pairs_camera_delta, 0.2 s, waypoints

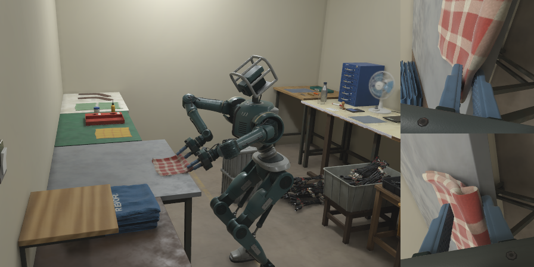R -121 139 2321, -79 61 -9, 53 75 40, 36. L -59 196 2154, -87 49 -13, 41 83 38, 14. Base. Camera 1639, 2 -96 -29

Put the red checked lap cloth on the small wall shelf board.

R: position x=+0 y=+0 z=+0 | L: position x=+1 y=+3 z=+1 rotation rx=-0.1 ry=+0.0 rz=+0.1 grip=-5
